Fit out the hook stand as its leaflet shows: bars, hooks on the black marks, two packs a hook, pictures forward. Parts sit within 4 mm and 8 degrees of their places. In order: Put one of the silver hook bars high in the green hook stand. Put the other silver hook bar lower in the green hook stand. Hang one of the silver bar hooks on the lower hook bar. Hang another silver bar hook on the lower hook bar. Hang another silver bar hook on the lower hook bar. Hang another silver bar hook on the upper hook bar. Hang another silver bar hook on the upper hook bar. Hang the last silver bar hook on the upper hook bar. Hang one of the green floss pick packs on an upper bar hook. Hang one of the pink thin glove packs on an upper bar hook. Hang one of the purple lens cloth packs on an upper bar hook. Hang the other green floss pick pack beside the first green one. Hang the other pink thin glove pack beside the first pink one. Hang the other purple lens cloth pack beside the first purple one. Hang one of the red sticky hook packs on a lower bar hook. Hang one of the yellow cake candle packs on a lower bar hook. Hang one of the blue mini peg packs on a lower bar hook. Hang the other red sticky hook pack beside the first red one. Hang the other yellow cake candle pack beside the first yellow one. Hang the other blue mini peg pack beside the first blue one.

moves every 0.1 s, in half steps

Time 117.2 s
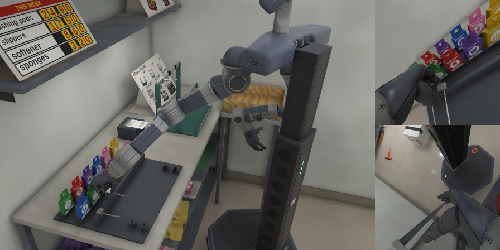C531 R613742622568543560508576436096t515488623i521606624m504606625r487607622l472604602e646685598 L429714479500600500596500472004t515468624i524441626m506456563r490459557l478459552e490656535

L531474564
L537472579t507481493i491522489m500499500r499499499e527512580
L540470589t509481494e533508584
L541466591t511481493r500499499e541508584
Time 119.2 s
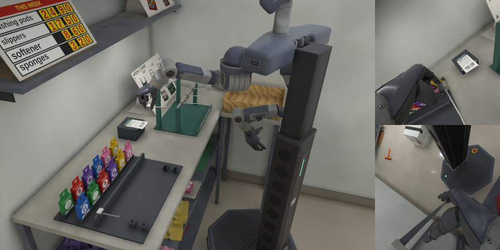C531 R614742622568543560508576436096t515488623i521606624m504606625r487607622l472604602e646685598 L460669578501600499596499472006t520470624i519441626m506455563r490457556l478458551e548644598

L511448588
L509450591501500498500e522464513
L508450591e516462512
L508452591499500498500e513466511
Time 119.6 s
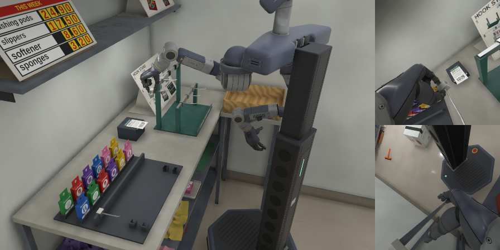C531 R614742622568543560508576436096t515488623i521606624m504606625r487607622l472604602e646685598 L462657599502600500596498472006t520470624i519441626m506455563r490457556l478458551e554637601

L508456593
L509460595t500479493
L509466597
L512474598
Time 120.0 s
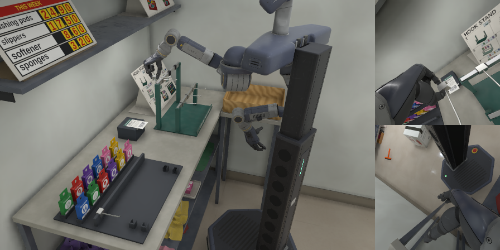C531 R614742622568543560508576436096t515488623i521606624m504606625r487607622l472604602e646685598 L463649620503600499596497472006t519469624i519441626m506455563r490457556l478458551e555631603

L513482598e495474505
L518488599
L522496600502500499500
L524506597
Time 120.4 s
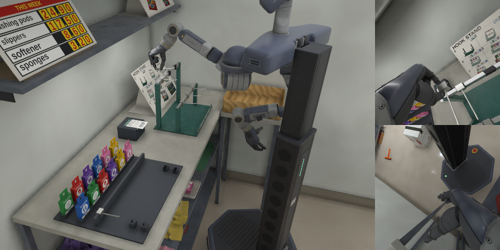C531 R614742622568543560508576436096t515488623i521606624m504606625r487607622l472604602e646685598 L467646643503600498596497472006t518469624i519441626m506455563r490457556l478458551e553626603

L527514596
L531520593
L531524585e478480504
L530526573
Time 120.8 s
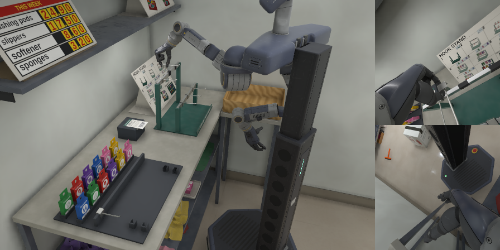C531 R614742622568543560508576436096t515488623i521606624m504606625r487607622l472604602e646685598 L473651664503600498596496472006t518469624i519441626m506455563r490457556l478458551e549623604

L524524552
L514518531
L508508514
hold
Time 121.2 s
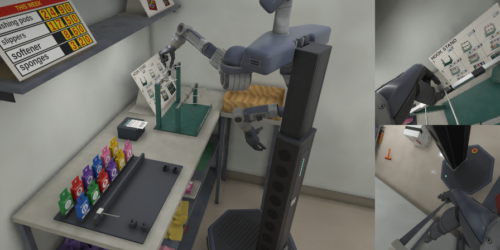C531 R614742622568543560508576436096t515488623i521606624m504606625r487607622l472604602e646685598 L477655673503600499596497472006t518469624i519441626m506455563r490457556l478458551e546622604

hold
hold
hold
hold
L498498494
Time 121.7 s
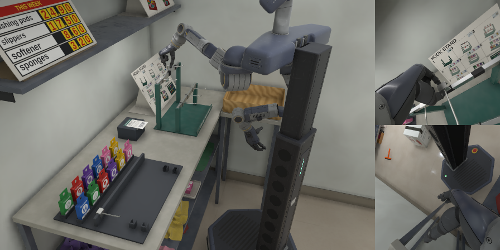C531 R614742622568543560508576436096t515488623i521606624m504606625r487607622l472604602e646685598 L477655673503600499596497472006t518469624i519441626m506455563r490457556l478458551e546622604

hold
hold
L501498496
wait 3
L501500496501502502500t503480493
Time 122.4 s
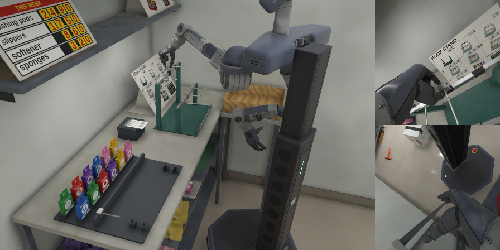C531 R614742622568543560508576436096t515488623i521606624m504606625r487607622l472604602e646685598 L477655673503600499596497472006t518469624i519441626m506455563r490457556l478458551e546622604

L501502496501506504500
L501502496501506504500
L503502495501506504500
L503504497501506504500
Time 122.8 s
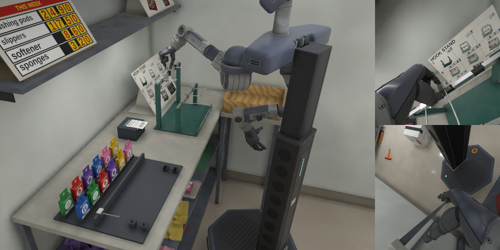C531 R614742622568543560508576436096t515488623i521606624m504606625r487607622l472604602e646685598 L477656673500600499594500467006t519469624i519441626m506455563r490457556l478458551e548625604

L501504498503504503500
L501506496
L501510496
L499510498
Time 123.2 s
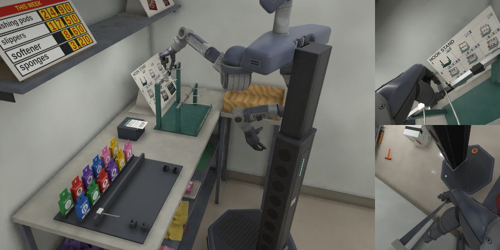C531 R614742622568543560508576436096t515488623i521606624m504606625r487607622l472604602e646685598 L477658673499600500594501466006t519469624i519441626m506455563r490457556l478458551e550627603

L499510498
L501508496
L501508496
L501510496
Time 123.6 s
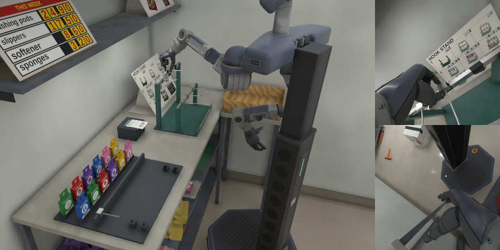C531 R614742622568543560508576436096t515488623i521606624m504606625r487607622l472604602e646685598 L477661673499600501594501466006t519469624i519441626m506455563r490457556l478458551e550628603

L501510496
L501510498
L501510498
L501508498
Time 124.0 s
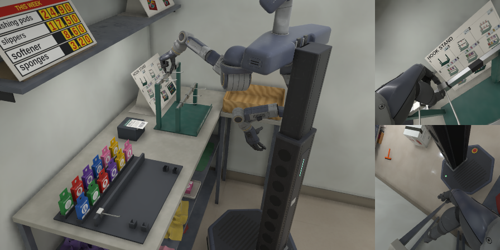C531 R614742622568543560508576436096t515488623i521606624m504606625r487607622l472604602e646685598 L477663673499600500594501466006t519469624i519441626m506455563r490457556l478458551e550630603

L501506498
hold
hold
hold
Lt501488497i499512496
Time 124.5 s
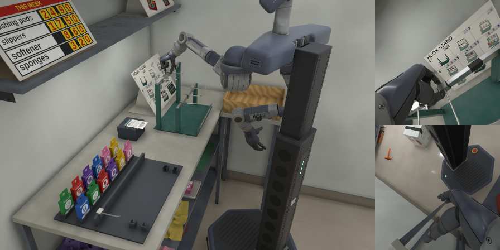C531 R614742622568543560508576436096t515488623i521606624m504606625r487607622l472604602e646685598 L477664673499600501594501466006t519469624i519441626m506455563r490457556l478458551e550630603

Lt500499500i500501500
Lt500501500i501499500
Lt501502500i501498500
Lt501503499i501497499
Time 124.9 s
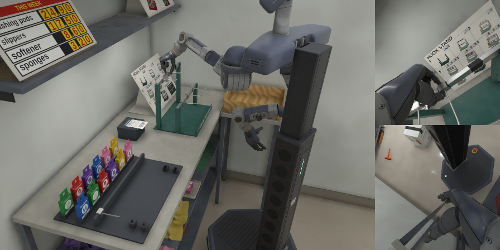C531 R614742622568543560508576436096t515488623i521606624m504606625r487607622l472604602e646685598 L477664673499600501594501466009t518471625i519439626m506455563r490457556l478458551e550630603

Lt500507499i500492499m500501502r500501502l500501501
Lt498507500i498491500m500501506r500501504l501502503
Lt497505500i497494500m500502507l501502506
Lt497499501i497498500m500501507r500501506l500500504
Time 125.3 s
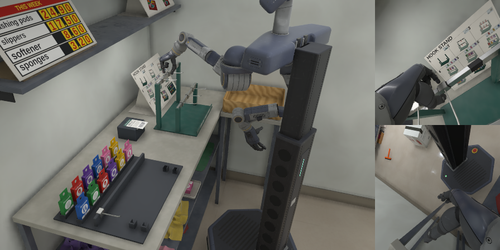C531 R614742622568543560508576436096t515488623i521606624m504606625r487607622l472604602e646685598 L477664673499600501594501466019t518478624i518431626m506456567r490458558l478460553e550630603

Lt498498500m500500505l500500502
L499492496m500500504r500500503l500500502
L499476496i499500500r500500502
L498466492r500500502
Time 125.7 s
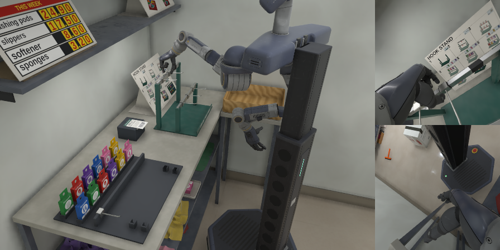C531 R614742622568543560508576436096t515488623i521606624m504606625r487607622l472604602e646685598 L477662673499600501594501466017t515476624i516430626m506457574r490459564l478460558e550629603

L495468481l500500501
L490474461r500500502e513496503
L480476439e524504498
L474476418l501501501e522510498
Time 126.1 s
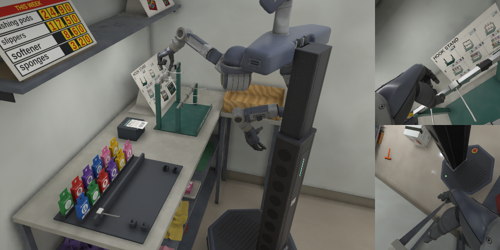C531 R614742622568543560508576435096t515488623i521606624m504606625r487607622l472604602e646685598 L474656665499600501594501466017t515476624i515430626m506457574r490459566l478460559e553629603

L471480404e519516495
L470484396e514512496
L470488394e510508497
L472492394
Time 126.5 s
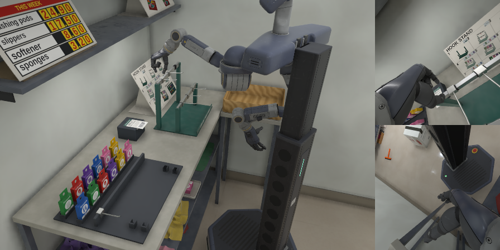C531 R614742622568543560508576436096t515488623i521606624m504606625r487607622l472604602e646685598 L467652643499600501594502466017t515476624i515430626m506457574r490459566l479461559e557631602

L474494393498500501500
L476498393
L476504393e487504499
L478508392e482500501
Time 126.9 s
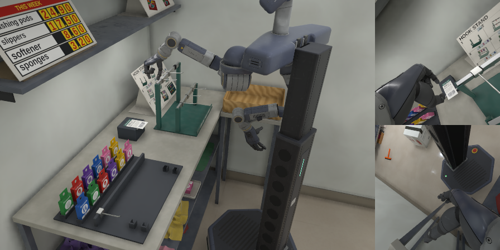C531 R614742622568543560508576436096t515488623i521606624m504606625r487607622l472604602e646685598 L462652619498600501594502466017t515476624i515430626m506457574r490459566l479461559e556634602

L478510392
L480514394
L482518393
L483522395e457506495
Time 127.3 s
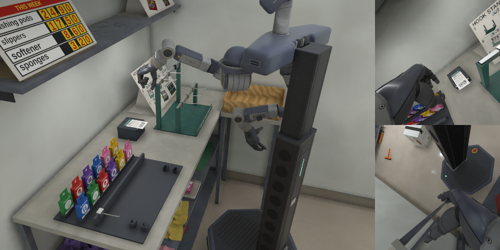C531 R614742622568543560508576436096t515488623i521606624m504606625r487607622l472604602e646685598 L457655596498600501594502466017t515476624i515430626m506457574r490459566l479461559e549636601

L483526395e453504494
L485530396e448506491
L487532396
L486534398
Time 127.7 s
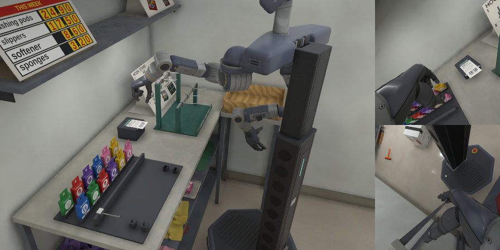C531 R614742622568543560508576436096t515488623i521606624m504606625r487607622l472604602e646685598 L454661576498600501594502466017t515476624i515430626m506457574r490459566l479461559e537637599

L486538398
L486540398e430514471
L486540400e431512466
L487542402e431516458
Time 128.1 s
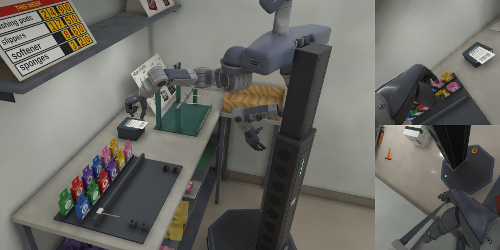C531 R613742622568543560508576436096t515488623i521606624m504606625r487607622l472604602e646685598 L450670553498600501594502466017t515476624i515430626m506457574r490459566l479461559e522641593

L485544403499498498500e431520452
L485546405e434520447
L485546405e439520442
L483546405e444520436
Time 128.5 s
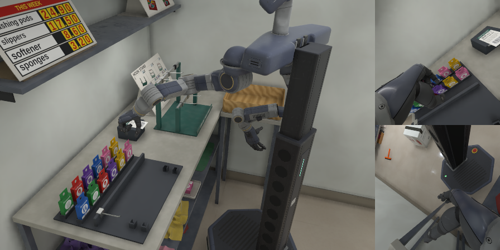C531 R613742622568543560508576436096t515488623i521606624m504606625r487607622l472604602e646685598 L446680532500600501594501467017t515476624i515430626m506457574r490459566l479461559e507645580

L483548405500498500500e447518433
L481548406e452518430
L479546406499498502500e458516426
L477544407e461512423
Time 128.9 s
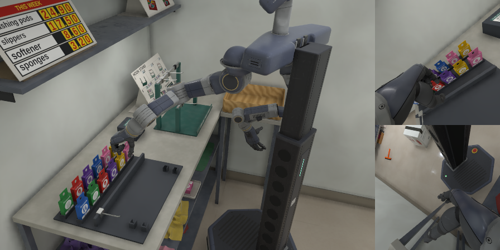C531 R613742622568543560508576436096t515488623i521606624m504606625r487607622l472604602e646685598 L441693508499600501595501468017t515476624i515430626m506457574r490459566l479461559e495649564

L477544407500498500500e464508419
L475542405500496500500e469506415
L471542406e475502412
L469540407498498501500e480498408
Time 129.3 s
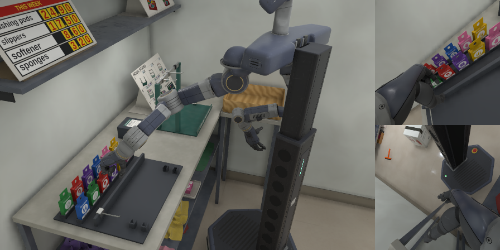C531 R613742622568543560508576436096t515488623i521606624m504606625r487607622l472604602e646685598 L434703487500600501595500469017t515476624i515430626m506457574r490459566l479461559e488650544

L467538407e485496403
L466534412498498501500e490492401
L466530418e499488403
L471524431499498502500e506488412
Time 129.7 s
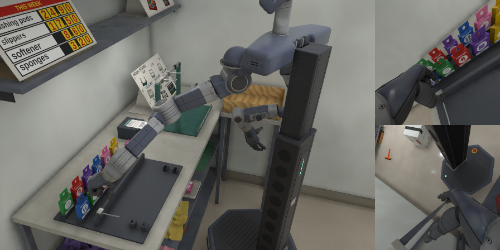C531 R613742622568543560508576436096t515488623i521606624m504606625r487607622l472604602e646685598 L428711469501600501595499470017t515476624i515430626m506457574r490459566l479461559e486648521

L478518450499498502500e509490431
L486510471
L495502489
L500498500
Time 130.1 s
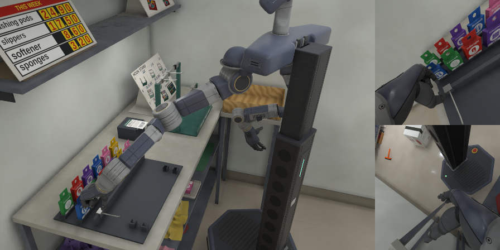C531 R613742622568543560508576436096t515488623i521606624m504606625r487607622l472604602e646685598 L423715459501600501596500471017t515476624i515430626m506457574r490459566l479461559e487646510

hold
hold
hold
hold
L504498501
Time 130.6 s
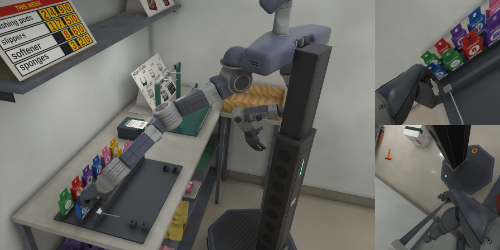C531 R613742622568543560508576436096t515488623i521606624m504606625r487607622l472604602e646685598 L423715459500600500596500471017t515476624i515430626m506457574r490459566l479461559e487646511

hold
L503498503
hold
hold
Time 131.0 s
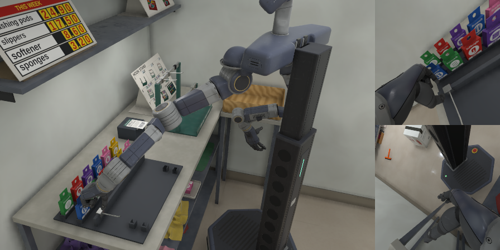C531 R613742622568543560508576436096t515488623i521606624m504606625r487607622l472604602e646685598 L423715460500600500596500471017t515476624i515430626m506457574r490459566l479461559e487647511

L502508499
L500518500
L502526501
L502528501
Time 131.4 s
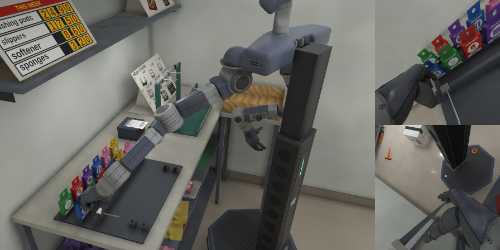C531 R613742622568543560508576436096t515488623i521606624m504606625r487607622l472604602e646685598 L423720460500600500596500471017t515476624i515430626m506457574r490459566l479461559e488648509

L502526501
L502522499
hold
hold
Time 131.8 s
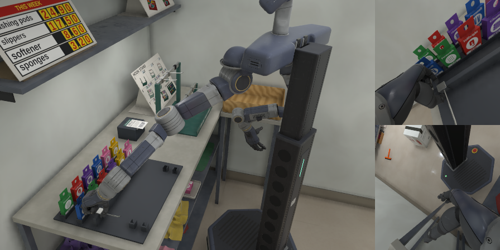C531 R613742622568543560508576436096t515488623i521606624m504606625r487607622l472604602e646685598 L423724460500600500596500471017t515476624i515430626m506457574r490459566l479461559e490649507

L504498501
Lt500496500i500506500
hold
Lt500496500i500507500
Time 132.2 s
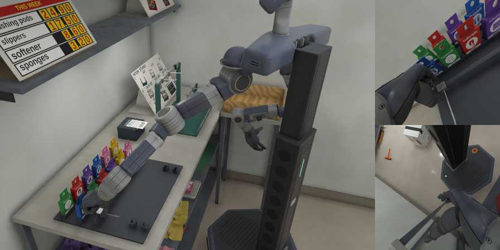C531 R613742622568543560508576436096t515488623i521606624m504606625r487607622l472604602e646685598 L423724460500600500596500471012t515473624i515435626m507457574r490459566l479461559e490650507

Lt500496500i501507500
Lt500496500i501507500
Lt500496500i500502499
Lt500496500
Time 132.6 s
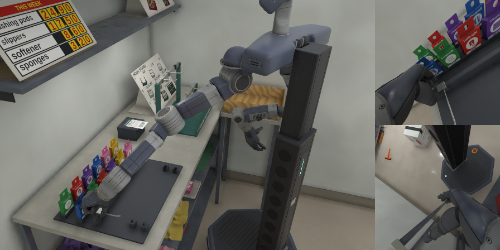C531 R613742622568543560508576436096t515488623i521606624m504606625r487607622l472604602e646685598 L423724460500600500596500471007t515470625i515438626m506457574r490459566l479461559e490649507

Lt500494498i501511497r500500499
Lt501487496i503518495m500500497r500500497l500500498
Lt501482493i504524491l501500497
Lt502482494m500500497r500500497
Lt502481493i504523491m500500497r500500497l501499497
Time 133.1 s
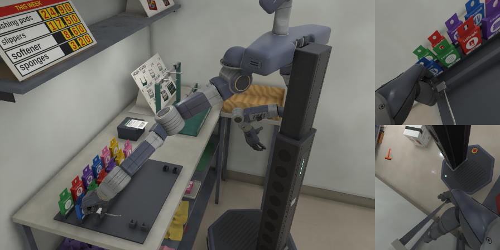C531 R613742622568543560508576436096t515488623i521606624m504606625r487607622l472604602e646685598 L423724460500600500596500471005t515469624i515441626m507457571r490459563l479461557e490649507

L504496499m500500497r500500497
Lm500500497r500500497l500500498
Lm500500497r500500497l500500498
L504494501
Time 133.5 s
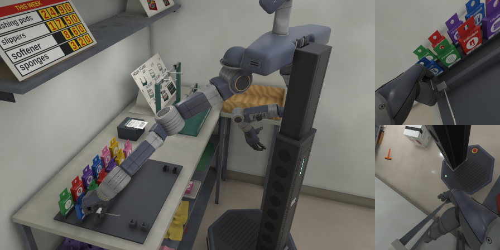C531 R613742622568543560508576436096t515488623i521606624m504606625r487607622l472604602e646685598 L423724460500600500596500471005t516468624i518440626m507457568r490460560l479460554e490649507

L504480501t500482494m500500497r500499497l500499498
L502460501
L503438505
L508426514t501482494m500499498r499499499l500499499e480478541
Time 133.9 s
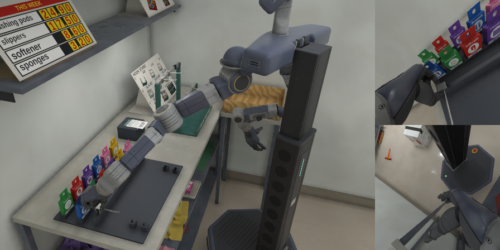C531 R613742622568543560509576436096t515488623i521606624m504606625r487607622l472604602e646685598 L423718460500600500596500471005t515468624i518441626m507457565r490459557l479460552e488648511

L511420541e476480566
L513422567e482488588
L512432584t504481494m500499499r500499499e490492596
L508442593e498492594
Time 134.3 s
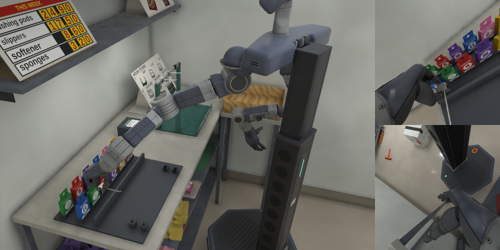C531 R613742622568543560509576436096t515488623i521606624m504606625r487607622l472604602e646685598 L425700473499600500596501471005t515469624i518441626m507455563r490458557l478459551e484645530

L506454600
L502462603499498498500
L501472605499496498500
L500476608502494499500e530496591
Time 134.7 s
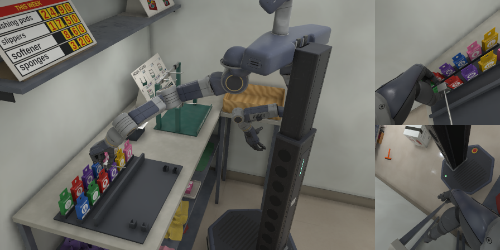C531 R613742622568543560509576436096t515488623i521606624m504606625r487607622l472604602e646685598 L425691496500600499596500473006t515469624i518441626m507455562r490457556l478459551e487645551

L500478608502494499500e536494588
L501480605499494498500e540496580
L501482599499494498500t504480493i501521491e542498572
L501484589e541496560
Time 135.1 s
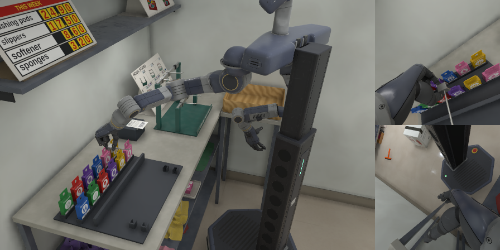C531 R613742622568543560508576436096t515488623i521606624m504606625r487607622l472604602e646685598 L425688517501600499597499477006t515469624i518441626m507455562r490457556l478459551e496644569

L503488567e532496543
L504490547
L502494524502500499500
hold
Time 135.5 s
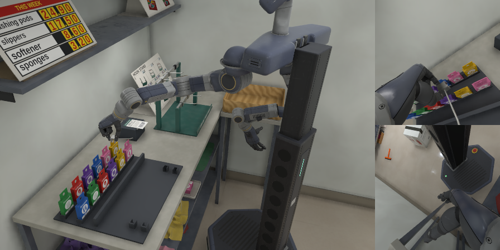C531 R613742622568543560508576436096t515488623i521606624m504606625r487607622l472604602e646685598 L425686530501600500598499478006t517469624i516441626m507455562r490457556l478459551e501644576

hold
hold
B500500496
B499501485
